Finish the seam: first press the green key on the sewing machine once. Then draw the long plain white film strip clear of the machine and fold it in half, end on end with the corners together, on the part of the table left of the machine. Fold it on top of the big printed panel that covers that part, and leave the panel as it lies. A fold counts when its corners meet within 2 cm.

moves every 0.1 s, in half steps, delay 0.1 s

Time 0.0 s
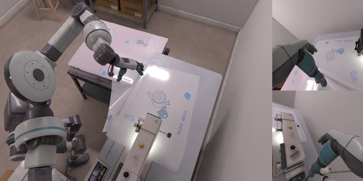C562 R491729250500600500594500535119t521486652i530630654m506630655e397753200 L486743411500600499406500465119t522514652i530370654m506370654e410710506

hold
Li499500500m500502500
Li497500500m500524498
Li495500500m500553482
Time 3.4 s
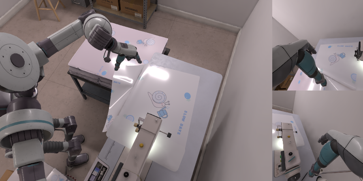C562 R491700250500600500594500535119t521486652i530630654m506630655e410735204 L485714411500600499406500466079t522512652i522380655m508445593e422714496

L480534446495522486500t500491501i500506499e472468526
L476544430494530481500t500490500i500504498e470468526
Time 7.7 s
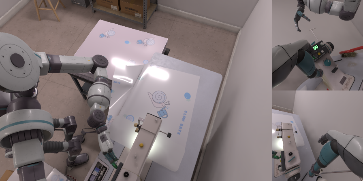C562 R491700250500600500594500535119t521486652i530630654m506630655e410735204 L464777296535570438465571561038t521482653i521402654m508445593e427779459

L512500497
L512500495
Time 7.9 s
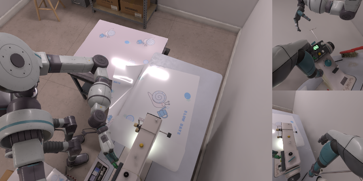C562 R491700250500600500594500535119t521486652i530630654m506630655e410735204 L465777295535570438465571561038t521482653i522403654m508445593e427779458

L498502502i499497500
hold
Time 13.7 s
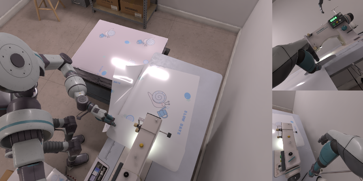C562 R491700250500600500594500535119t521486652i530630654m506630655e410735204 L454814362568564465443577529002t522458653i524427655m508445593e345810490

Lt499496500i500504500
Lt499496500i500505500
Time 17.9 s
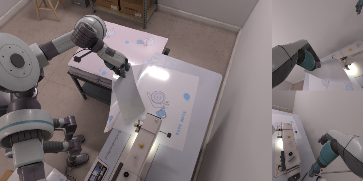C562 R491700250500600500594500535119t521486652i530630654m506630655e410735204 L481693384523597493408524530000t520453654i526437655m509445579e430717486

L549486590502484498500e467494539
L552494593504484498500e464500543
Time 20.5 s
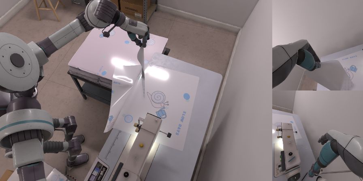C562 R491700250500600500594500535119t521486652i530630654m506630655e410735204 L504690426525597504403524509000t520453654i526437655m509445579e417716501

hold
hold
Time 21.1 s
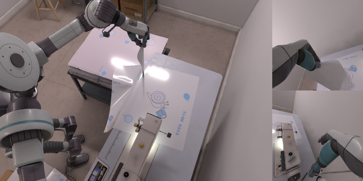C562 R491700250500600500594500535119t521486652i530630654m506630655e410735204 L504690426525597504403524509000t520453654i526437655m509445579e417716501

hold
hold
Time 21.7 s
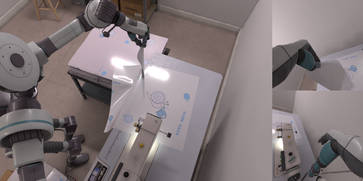C562 R491700250500600500594500535119t521486652i530630654m506630655e410735204 L504690426525597504403524509000t520453654i526437655m509445579e417716501

hold
hold
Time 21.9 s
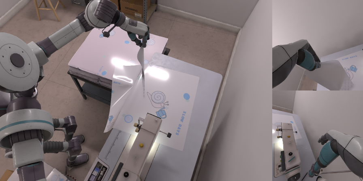C562 R491700250500600500594500535119t521486652i530630654m506630655e410735204 L504690426525597504403524509000t520453654i526437655m509445579e417716501

L500500500498508500500
L500500502496518502500
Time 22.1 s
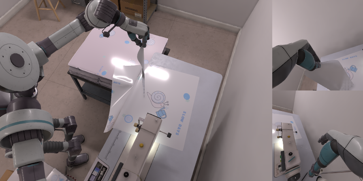C562 R491700250500600500594500535119t521486652i530630654m506630655e410735204 L504690426525597503403524509000t520453654i526437655m509445579e417716501

L500500504494522501500
L500500504494522501500
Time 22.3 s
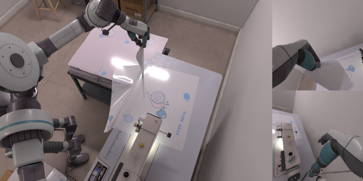C562 R491700250500600500594500535119t521486652i530630654m506630655e410735204 L504690426524597500404524516000t520453654i526437655m509445579e416718502

L500500502496522502500
L500500502496520500500
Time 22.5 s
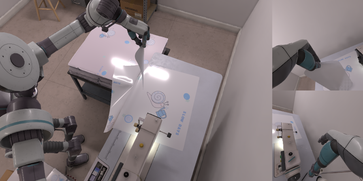C562 R491700250500600500594500535119t521486652i530630654m506630655e410735204 L504690426524597496406524523000t520453654i526438655m509445579e415720502

L502500502496512500500
hold
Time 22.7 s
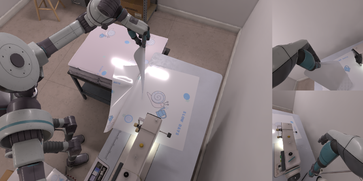C562 R491700250500600500594500535119t521486652i530630654m506630655e410735204 L504690426524597493407524529000t520453654i526438655m509445579e415721503

hold
hold
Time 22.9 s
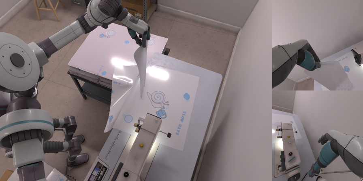C562 R491700250500600500594500535119t521486652i530630654m506630655e410735204 L505690426523597493408525529000t520453654i526438655m509445579e415722503

hold
hold
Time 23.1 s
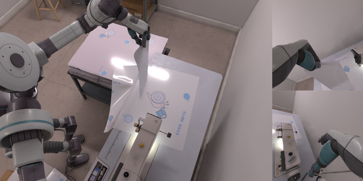C562 R491700250500600500594500535119t521486652i530630654m506630655e410735204 L505690426523597493408525529000t520453654i526438655m509445579e415722503

hold
hold
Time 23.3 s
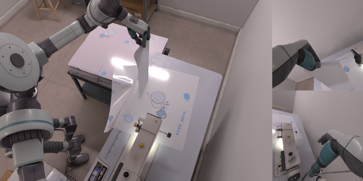C562 R491700250500600500594500535119t521486652i530630654m506630655e410735204 L505690426523597493408525529000t520453654i526438654m509445579e415722503

hold
hold
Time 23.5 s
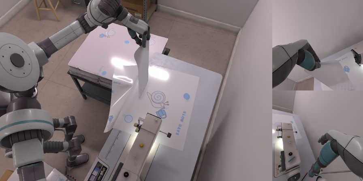C562 R491700250500600500594500535119t521486652i530630654m506630655e410735204 L505690426523597493408525529000t520453654i526438655m509445579e415722503

hold
hold
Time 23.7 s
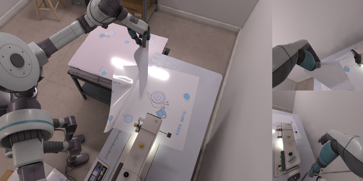C562 R491700250500600500594500535119t521486652i530630654m506630655e410735204 L504690426523597493408525529000t520453654i526438655m509445579e415722503

hold
hold
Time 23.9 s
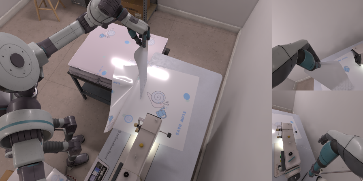C562 R491700250500600500594500535119t521486652i530630654m506630655e410735204 L505690426523597493408525529000t520453654i526438654m509445579e415722503

hold
hold
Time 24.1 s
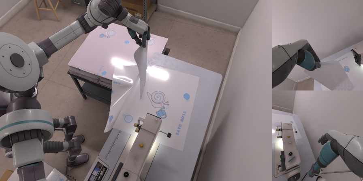C562 R491700250500600500594500535119t521486652i530630654m506630655e410735204 L505690426523597493408525529000t520453654i526438655m509445579e415722503

hold
L508510497
L519522494
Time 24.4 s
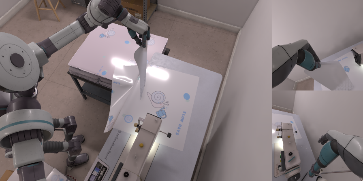C562 R491700250500600500594500535119t521486652i530630654m506630655e410735204 L505690426523597493408525529000t520453654i526438655m509445579e415722503

L533534489
L545538488500500502500
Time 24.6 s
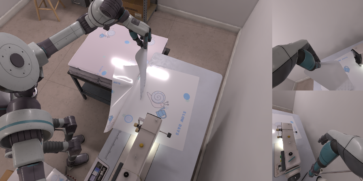C562 R491700250500600500594500535119t521486652i530630654m506630655e410735204 L507693425523597493408524529000t520453654i526438654m509445579e415723502

L553536486
L557528485502500504500
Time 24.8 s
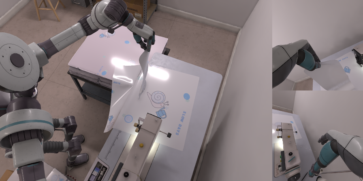C562 R491700250500600500594500535119t521486652i530630654m506630655e410735204 L512697424522597492407523529000t520453654i526438654m509445579e417725501

L560526483
L562526481502500504500e529494470
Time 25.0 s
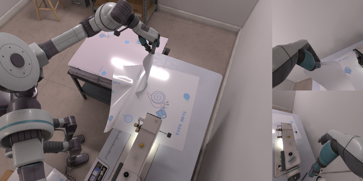C562 R491700250500600500594500535119t521486652i530630654m506630655e410735204 L518700422520598493407522530000t520453654i526438654m509445579e420726498

L564534483502500504500
L566536484502500502500
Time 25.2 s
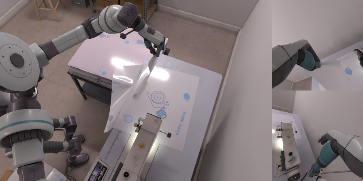C562 R491700250500600500594500535119t521486652i530630654m506630655e410735204 L524703420518598494407520530000t520453654i526438654m509445579e423725494

L568546482502500502500
L570552482502498502500
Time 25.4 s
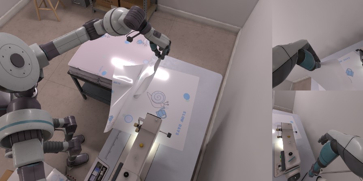C562 R491700250500600500594500535119t521486652i530630654m506630655e410735204 L531707418517598494406518530000t520453654i526438654m509445579e426725491

L572562480502498504500
L574568480
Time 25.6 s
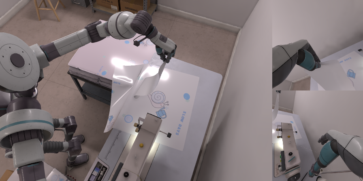C562 R491700250500600500594500535119t521486652i530630654m506630655e410735204 L538713416515599495406516529000t520453654i526438654m509445579e429727487

L576572480502500502500
L576574480
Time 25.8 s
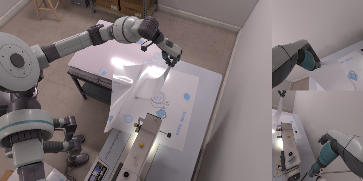C562 R491700250500600500594500535119t521486652i530630654m506630655e410735204 L546720414514599495406515530000t520453654i526438654m509445579e433728482

L574574480502498502500e526514454
L574576480e526512452
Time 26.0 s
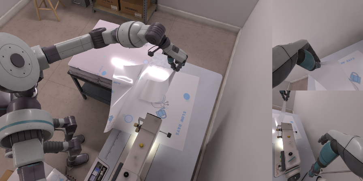C562 R491700250500600500594500535119t521486652i530630654m506630655e410735204 L554728412513599496405513530000t520453654i526438654m509445579e436730477

L574574482502498500500e529512446
L574576480502500502500e527512440
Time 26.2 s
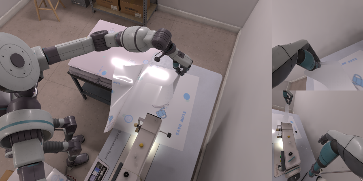C562 R491700250500600500594500535119t521486652i530630654m506630655e410735204 L562736410511599496405512529000t520453654i526438654m509445579e439731471

L572578480e527512438
L572578482502498500500e528506434
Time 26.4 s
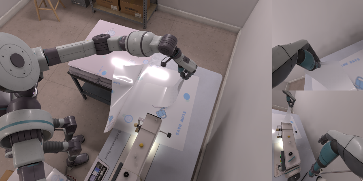C562 R491700250500600500594500535119t521486652i530630654m506630655e410735204 L569744408509600497405510529000t519452654i526438654m509445579e442732465

L568580484
L564578483500498500500
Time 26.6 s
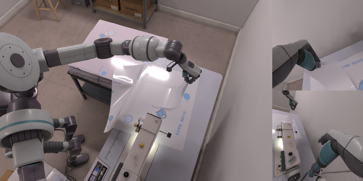C562 R491700250500600500594500535119t521486652i530630654m506630655e410735204 L576752406508600497405509529000t519452654i526438654m509445579e445733458

L551568486
L539548489e516490455
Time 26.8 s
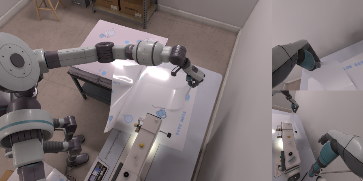C562 R491700250500600500594500535119t521486652i530630654m506630655e410735204 L582760404507600497404508528000t519452654i526438654m509445579e447733450

L520524496502498498500
hold
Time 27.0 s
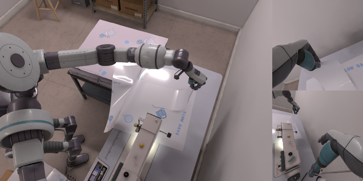C562 R491700250500600500594500535119t521486652i530630654m506630655e410735204 L586765403507600497404508528000t519452654i526438654m509445579e449732444

L500500500
hold
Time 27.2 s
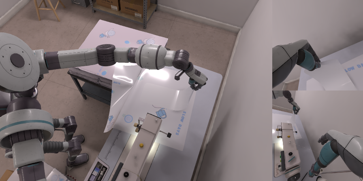C562 R491700250500600500594500535119t521486652i530630654m506630655e410735204 L586765403508600498404508528000t519452654i526438654m509445579e449731443

L500502500500500498500
L483500507499502494500
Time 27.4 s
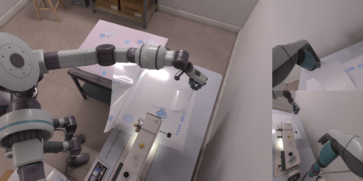C562 R491700250500600500594500535119t521486652i530630654m506630655e410735204 L586765403508600498404508528000t519452654i526438654m509445579e449731443

L457500514497504488500
L432502522494504481500
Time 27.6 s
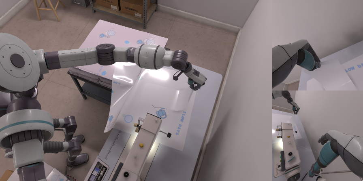C562 R491701250500600500594500535119t521486652i530630654m506630655e410735204 L584765404511599497405511528000t519452654i526438654m509445579e448733446

L416506525492504477500
L407510526490504475500e415584623
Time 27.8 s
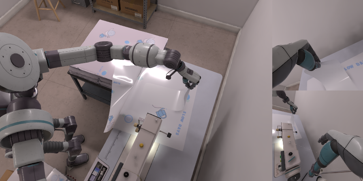C562 R491700250500600500594500535119t521486652i530630654m506630655e410735204 L577765406519598495406519529000t519452654i526438654m509445579e443741458

L399516530490504471500
L391524533489504469500
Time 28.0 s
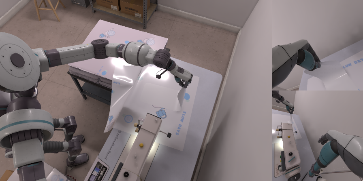C562 R491700250500600500594500535119t521486652i530630654m506630655e410735204 L568766408528596492409529530000t519452654i526438654m509445579e434750471

L387532535489504469500
L391540535489502469500
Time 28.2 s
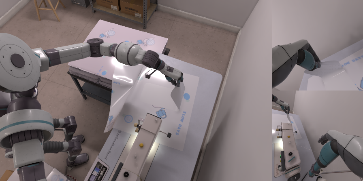C562 R491700250500600501594500535119t521486652i530630654m506630655e410735204 L557768412539591488414541529000t519453654i526438654m509445579e423760483

L397552531488502471500
L401564530488502473500
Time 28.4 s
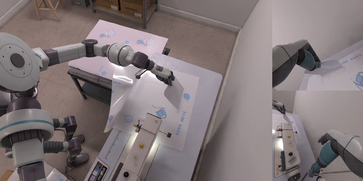C562 R491700250500600500594500535119t521486652i530630654m506630655e410735204 L546772416550586485419552528000t519453654i526438654m509445579e410770491

L407570528490502473500
L411576529490500475500
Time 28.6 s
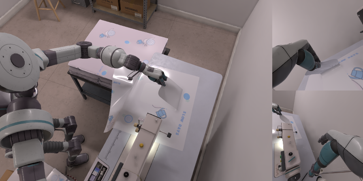C562 R491700250500600501594500535119t521486652i530630654m506630655e410735204 L536778419557580481425560526000t519453654i526438654m509445579e396780495

L415582527490500475500
L424584524492500477500
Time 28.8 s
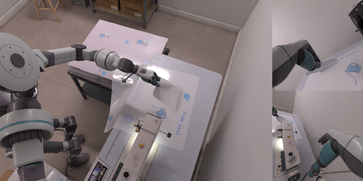C562 R491700250500600500594500535119t521486652i530630654m506630655e410735204 L527786422564574479430568524000t519452654i526438654m509445579e383790497

L438576521494500481500
L456560516495500486500
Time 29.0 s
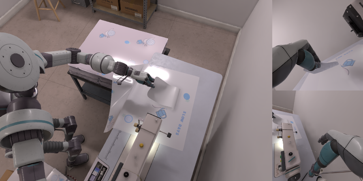C562 R491700250500600500594500535119t521486652i530630654m506630655e410735204 L520794424570568477436574522000t519452654i526438654m509445579e369798496

L479536508
hold
